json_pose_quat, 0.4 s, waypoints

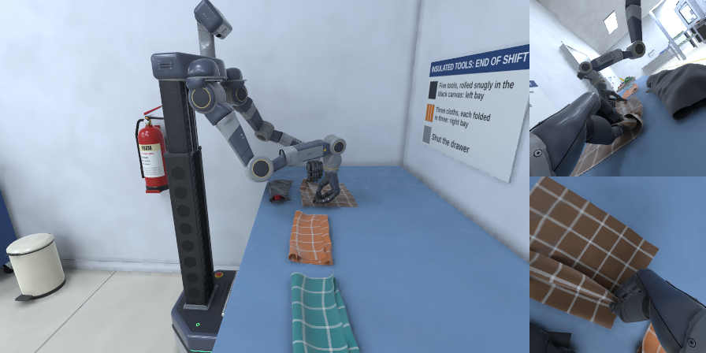R 470 -82 847, -66 10 -74, 75 0 -67, 0, tips 17 40 124, 22 52 126, 4 48 126, -13 47 122, -27 49 109. L 450 155 849, -2 -66 -75, 2 75 -66, 0, tips 14 -42 124, 23 -52 126, 3 -48 125, -13 -47 121, -28 -48 109. Base. Camera 389 -1168 1282, -12 95 -30, 99 11 -4
{"right": {"position": [0.470, -0.082, 0.847], "rotation": [0.286, -0.672, -0.647, 0.218], "gripper": 0.000, "thumb": [0.017, 0.040, 0.124], "index": [0.022, 0.052, 0.126], "middle": [0.004, 0.048, 0.126], "ring": [-0.013, 0.047, 0.122], "little": [-0.027, 0.049, 0.109]}, "left": {"position": [0.450, 0.155, 0.849], "rotation": [0.007, -0.015, -0.935, 0.355], "gripper": 0.000, "thumb": [0.014, -0.042, 0.124], "index": [0.023, -0.052, 0.126], "middle": [0.003, -0.048, 0.125], "ring": [-0.013, -0.047, 0.121], "little": [-0.028, -0.048, 0.109]}, "base": [0.000, 0.000, 0.000]}

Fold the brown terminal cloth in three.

{"right": {"position": [0.469, -0.082, 0.847], "thumb": [0.017, 0.054, 0.119], "index": [0.020, 0.041, 0.122], "middle": [0.005, 0.043, 0.123]}, "left": {"position": [0.450, 0.155, 0.848], "thumb": [0.017, -0.060, 0.117], "index": [0.019, -0.038, 0.120], "middle": [0.005, -0.043, 0.122]}}
